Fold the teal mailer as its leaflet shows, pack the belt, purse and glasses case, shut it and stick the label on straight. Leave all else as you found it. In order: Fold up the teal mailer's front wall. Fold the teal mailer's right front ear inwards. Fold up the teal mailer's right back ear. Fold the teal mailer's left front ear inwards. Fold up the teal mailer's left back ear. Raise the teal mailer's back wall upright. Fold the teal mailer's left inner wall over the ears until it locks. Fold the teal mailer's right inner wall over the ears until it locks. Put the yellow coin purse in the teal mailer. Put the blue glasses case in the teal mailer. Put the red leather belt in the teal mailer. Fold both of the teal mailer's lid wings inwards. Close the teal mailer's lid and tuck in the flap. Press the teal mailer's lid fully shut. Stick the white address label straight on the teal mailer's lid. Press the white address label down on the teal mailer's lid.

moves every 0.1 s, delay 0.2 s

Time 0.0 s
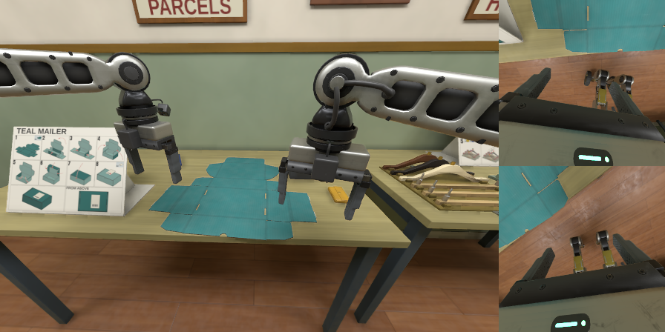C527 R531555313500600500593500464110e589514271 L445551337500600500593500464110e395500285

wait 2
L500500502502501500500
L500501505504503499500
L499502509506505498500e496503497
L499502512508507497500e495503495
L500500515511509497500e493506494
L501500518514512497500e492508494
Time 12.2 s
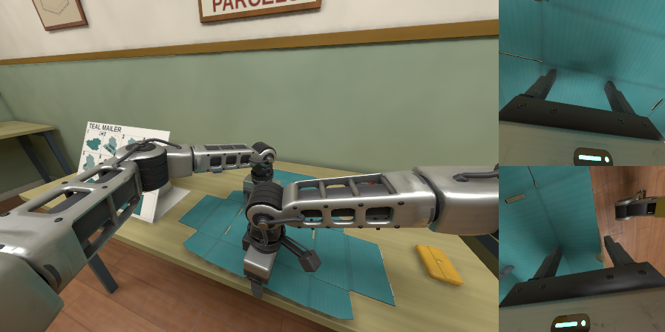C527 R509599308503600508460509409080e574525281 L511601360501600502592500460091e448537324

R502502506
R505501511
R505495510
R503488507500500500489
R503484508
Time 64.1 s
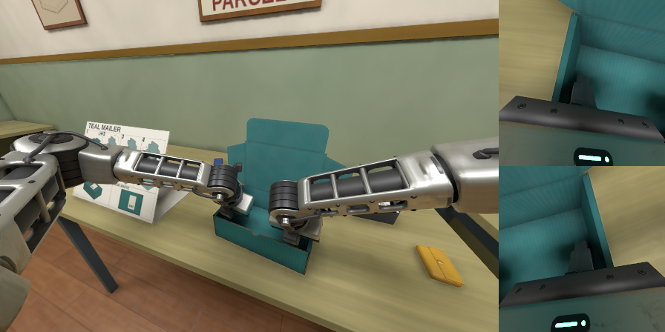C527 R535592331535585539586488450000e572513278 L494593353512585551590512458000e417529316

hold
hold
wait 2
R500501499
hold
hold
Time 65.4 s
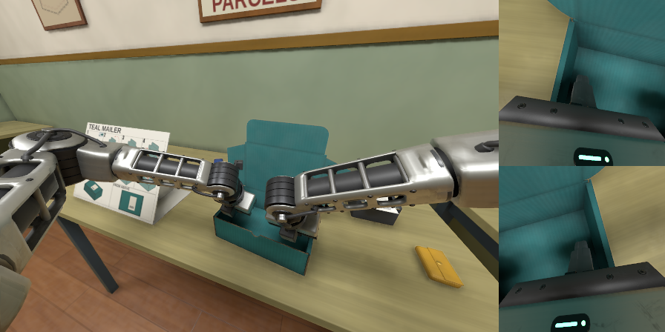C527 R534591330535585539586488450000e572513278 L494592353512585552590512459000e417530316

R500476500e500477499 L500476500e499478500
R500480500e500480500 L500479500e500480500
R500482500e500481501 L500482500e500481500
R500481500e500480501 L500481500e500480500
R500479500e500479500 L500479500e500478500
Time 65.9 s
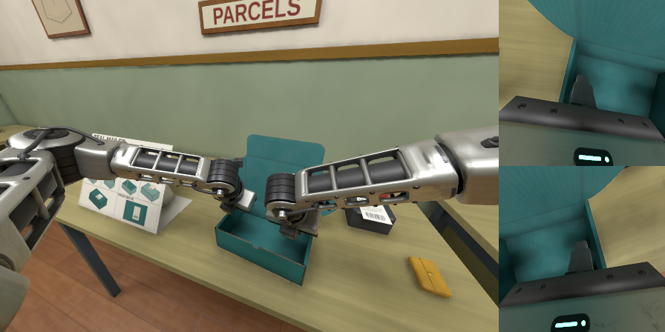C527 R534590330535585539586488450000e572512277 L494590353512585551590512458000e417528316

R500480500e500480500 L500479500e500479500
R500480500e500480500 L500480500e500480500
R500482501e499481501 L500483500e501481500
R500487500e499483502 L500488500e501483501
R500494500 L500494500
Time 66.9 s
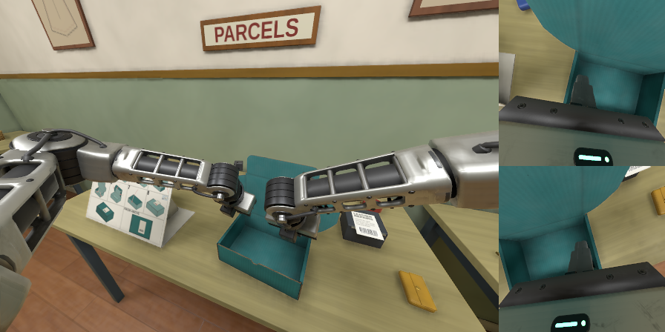C527 R534592331535585539586488450000e572513278 L494592353512585551590512458000e417529316

R513499486506526508516 L461483502498486498524
R515499483508530509500 L454480503498483498500
R515499484508529509508 L455481502498483498512
R515500484508529510500 L456480503498483498500
R515500484508530510508 L455480503498483498512
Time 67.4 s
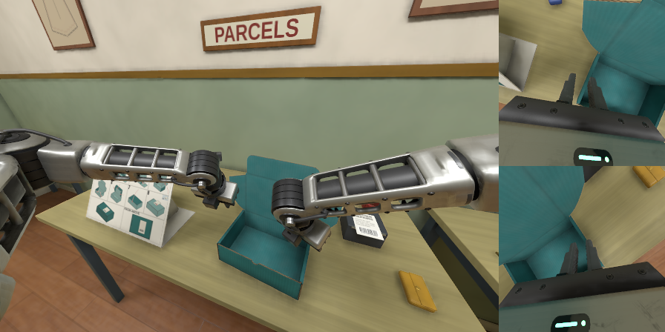C527 R540592324539586533558505419024e577512276 L475584354503586551598508481036e404528308

R514499485507530510500 L455481502498483498500
R514499487507530510508 L455481503498483498512
R513500489507530509500 L455481503498483498500
R512501490507530509508e512499493 L455480502498483498512
R511500492506530509500 L455480503498483498500
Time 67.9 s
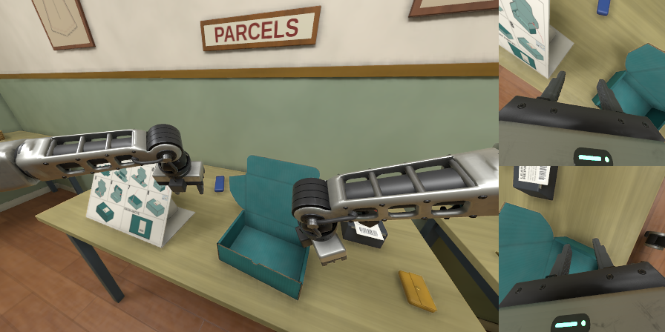C527 R548591316538589524502525403040e586513272 L450573355491588546599503513060e391529296

R511500495505530510508 L455481503498483498512
R510500498504530510500 L455481503498483498500
R509501499502530510508 L459482502498484498500
R508501501501530511500 L475489501498490499500
R508501503501530511508 L492497501
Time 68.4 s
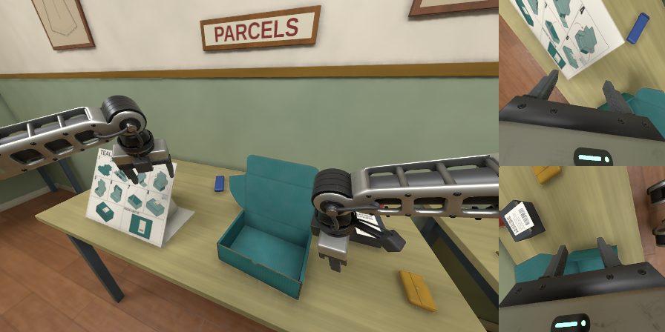C527 R553591314532594513449528419064e591514269 L427563356482590539591500541084e386531288

R507501505502530510500
R506500506502530510508
R506500506502530511500
R506501506502530511508
R506501507501530510500e510504493
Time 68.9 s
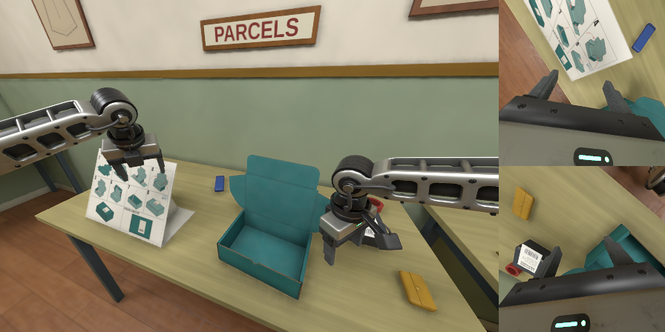C527 R558592316513599501406513468080e599519265 L423561357481591537589500546084e385531287

R506501506501527510500e509503493
R504501504501516506500
hold
R499500500500501500500
hold
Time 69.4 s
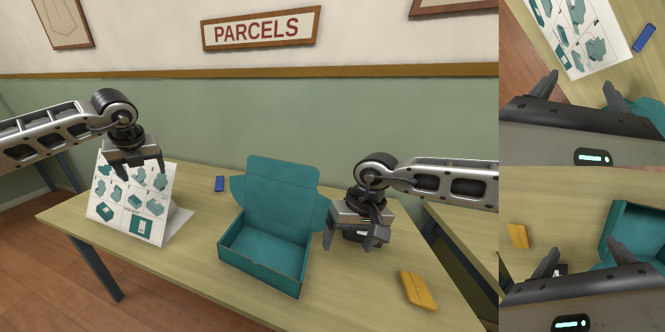C527 R560592319500600500400500505088e603521263 L423561357481591537589500546084e385531287

R500500500
hold
hold
R500499500 L500499500
hold
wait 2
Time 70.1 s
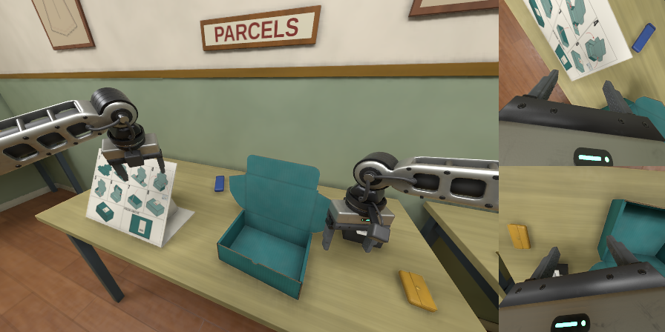C527 R560592319500600500400500506088e603521263 L423561357481591537589500546084e385531287

B502500496
B508500484
L500500500 B517500467
L502500501 B526499452
R502501501 L503500502 B532498441
B535498436
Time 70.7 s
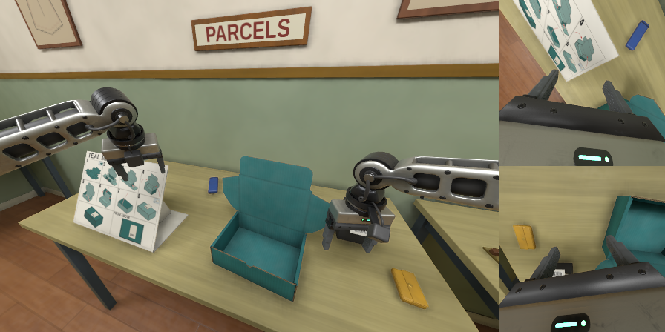C527 R560592319500600500400500506088e605521262 L424561357481591537589500546084e388531291

R501500499 B536498435
B534498438
B528498447
B521499460
R499499499 L498500498501500500500 B513500476
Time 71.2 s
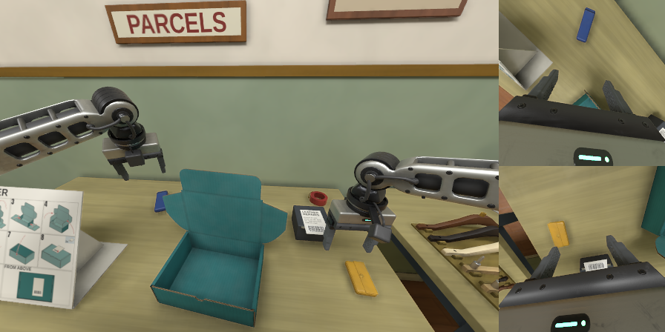C527 R560592318500600500400500506088e604521261 L424561357480591537589500546084e387531290

R498499500
L498500499
hold
hold
R500501501
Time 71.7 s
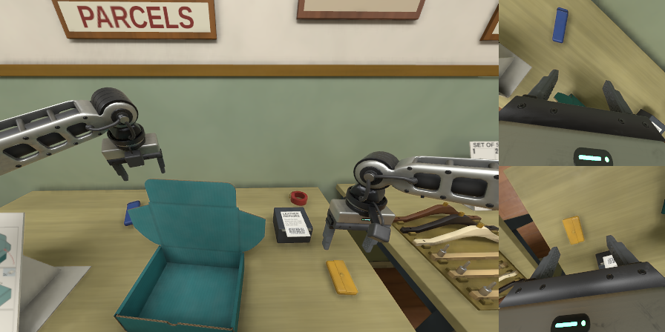C527 R560592318500600500400500506088e603521263 L423561357480591537589500546084e385531287

hold
hold
R508513503 L485506516497500501500
R516525507 L469513531494499502500
R519530509 L465519534494499502500
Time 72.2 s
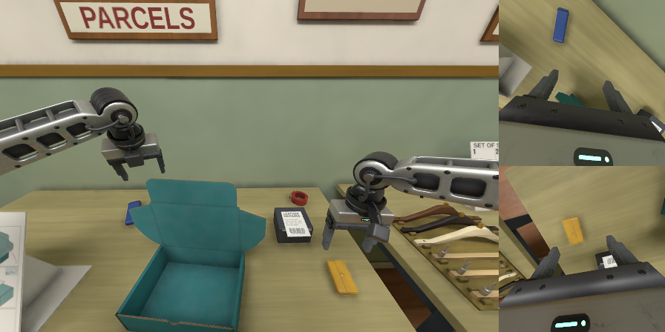C527 R561594319500600500400500506088e603522263 L421562360480591536589501546084e386531288

R517527508501499500500 L465523528496500501500
R510516504 L466529520
R503505501 L466536514502500500500
L466540511503500500500
L466541510503500499500
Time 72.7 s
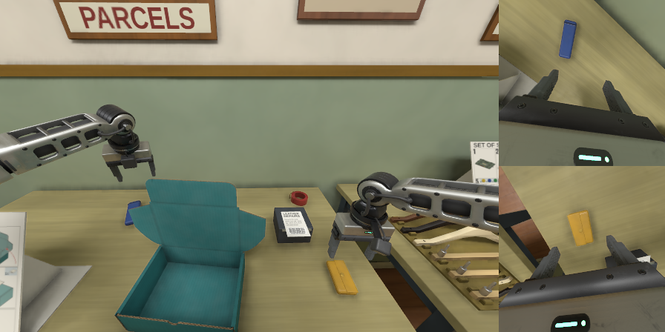C527 R568605322500600500400500505088e604528263 L404574373478593530588506546084e388532291

L467541510504500499500
L467541509504501499500
L467540509503501499500
L470537509503500499500
L482523506
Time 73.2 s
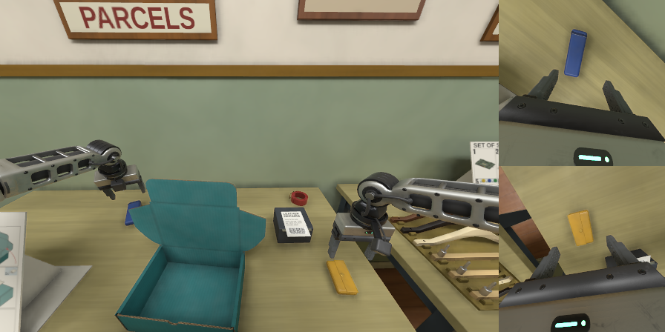C527 R568605322500600500400500505088e604528263 L385597378480591535589502546084e386536288

hold
hold
hold
R500516500
R500532499
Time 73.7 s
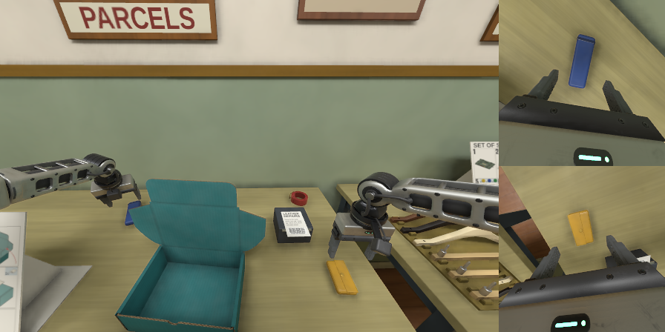C527 R568605322500600500400500505088e604528263 L379605380481591537589500546084e387538290

R501539498 L500500500
R501537499500500500490
R500532499
R500525500
R500519500
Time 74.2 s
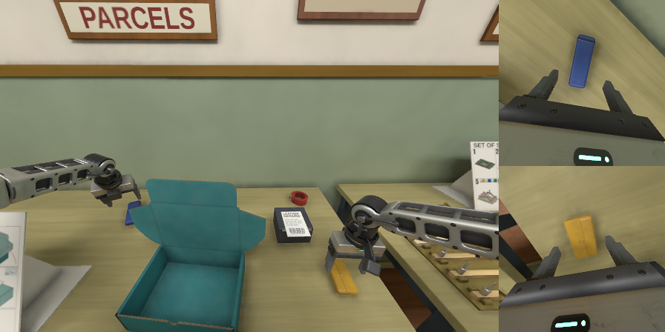C527 R568622322500600500400500505078e603536265 L379605380481591537589500546084e387538290

R500514500
R500508500
R500502500
hold
R500499500500500500460
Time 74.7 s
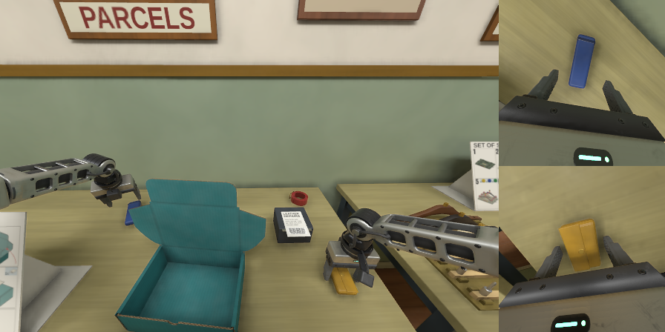C527 R568630322500600500400500505078e601542266 L379605380481591537589500546084e387538289

R500499500500500500460
R500500500500500500469
hold
hold
hold
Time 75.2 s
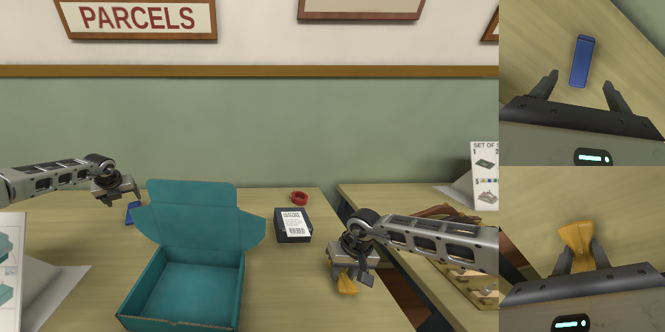C527 R568630322500600500400500505035e601542266 L379605380481591537589500546084e387538290

R500482500500500500497
R500464500e506477497
R500456500500500500497e505472496
R500458500
R500458500500500500497
R499461500
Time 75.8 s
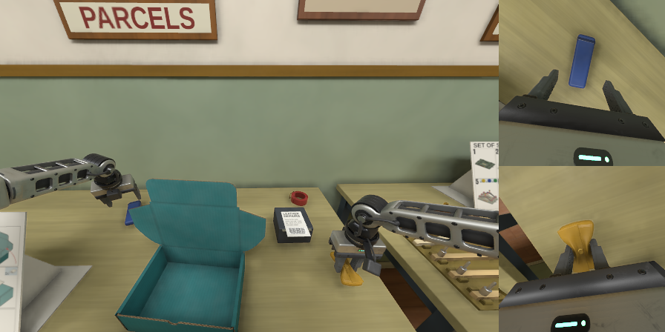C527 R568617322500600500400500505031e603534265 L379605380481591537589500546084e387538290

R500476500
hold
R500500500
hold
R496500498500498500500 L500503500
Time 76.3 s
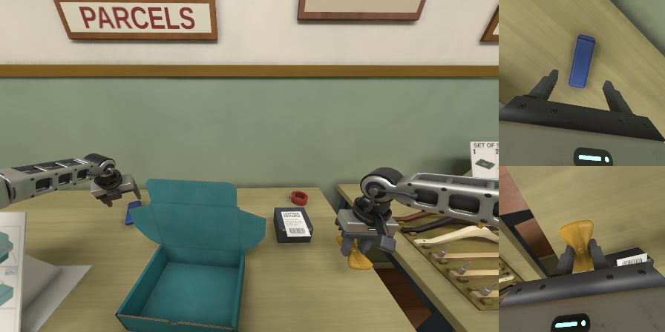C527 R568602321500600500400500505030e605526262 L379605380481591537589500546084e387538289

R480499486500490500500 L498515503
R463496474500482500500 L497527506e508502512
R456495469500478500500 L496532507
R455496467500478500500 L496531508501501500489
R456496467500478500500 L496531506
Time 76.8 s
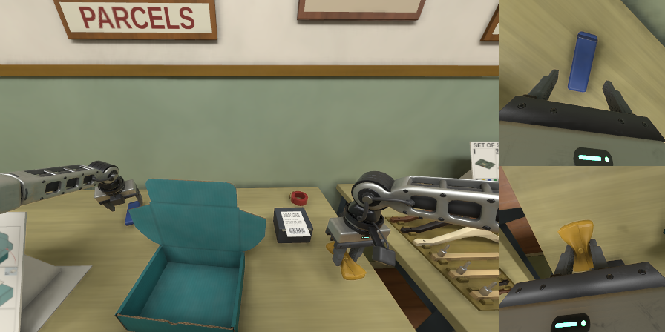C527 R557600314500600500401500486030e604525262 L378613382481591537589500546084e389539292

R455496468500478500500 L496527506
R455496468499478500500e481493514 L498521505
R459496470499480500500e477493515 L499515503500500500462
R475497481500488500500 L499508501
R492499494
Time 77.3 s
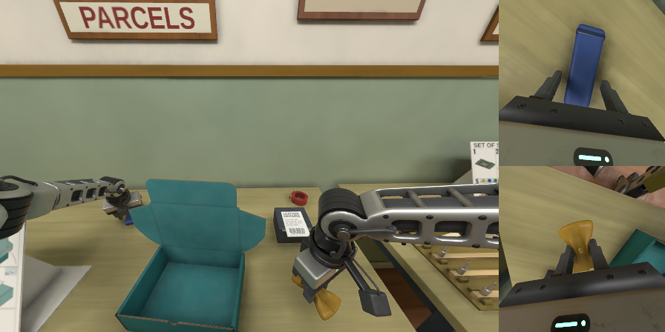C527 R530598294501600500418501443030e594521270 L376628385481591538589500545050e396546301

hold
R500501501499500501500
hold
L500499499
L502481496
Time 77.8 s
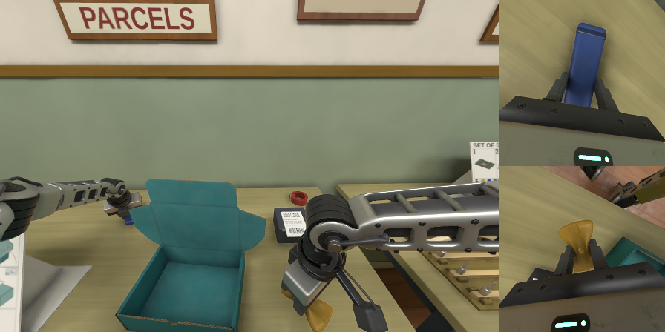C527 R528598293500600500420500440030e593521270 L376628385481591538589500545050e397546301

L504460492
L506449491
L508450493
L512453499
L516454504
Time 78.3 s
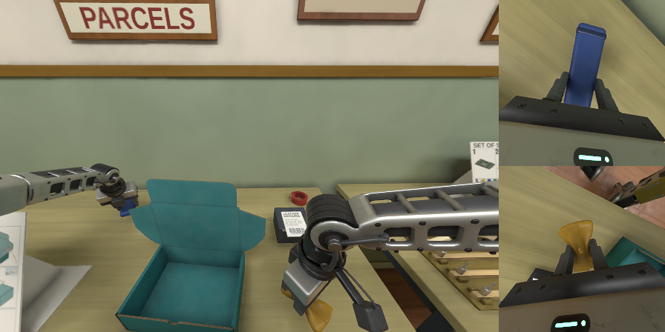C527 R528598293500600500420500440030e593521270 L378611382481591538589500545050e390539294

L521456508
L525459512
L527460516
L528460517e516486520
L528460517e518482520
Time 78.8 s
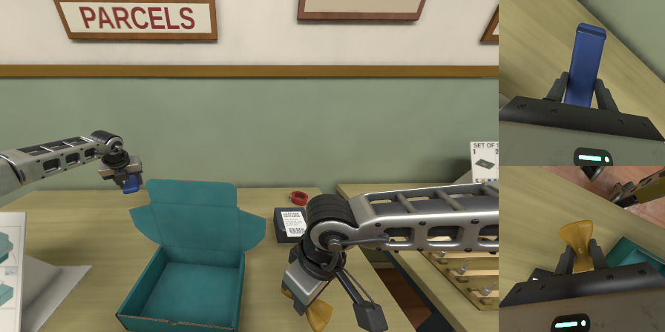C527 R528598293500600500420500440030e594521270 L390584387481591538589500545050e390534295

L527459516e519484519
L528460516e522485520
L528461516
L528460516
L526463515
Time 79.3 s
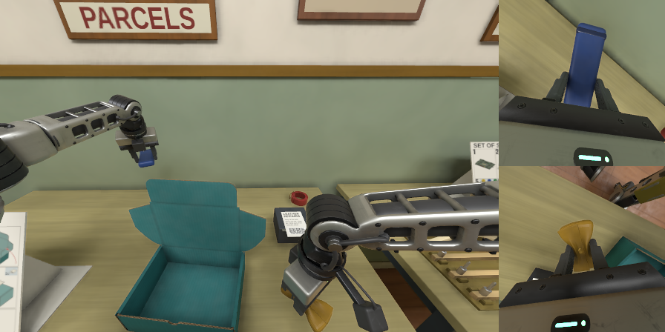C527 R528598293500600500420500440030e594521270 L404564395481591538589500545050e399526303

L516478509
L505493503
L499500501
hold
B500500501
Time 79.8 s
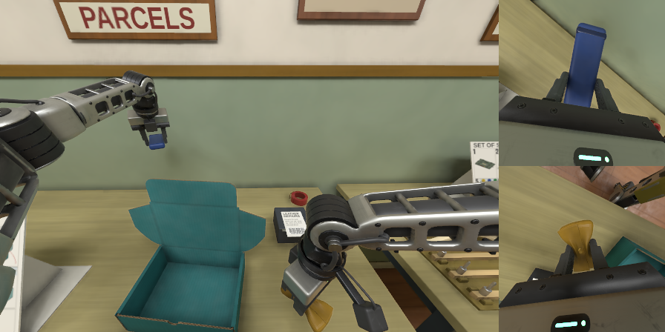C527 R528598293500600500420500440030e594521270 L413552400481591538589500545050e411520311

B500500506
B501500516
B501500528
L498500499 B502500539
B502500548
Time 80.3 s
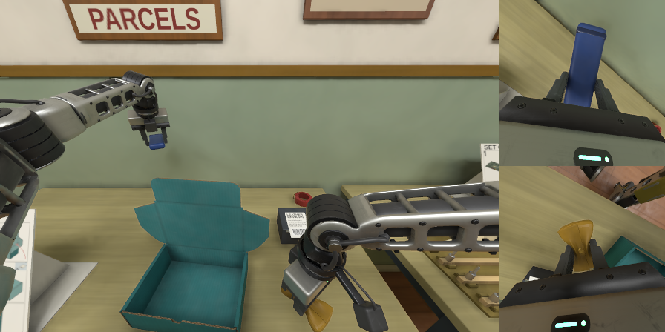C527 R528598293500600500420500440030e593521270 L413552400481591538589500545050e410520311

B503500557
L499500500 B503500564
R499499500 B503500570
B504500574
B504501576
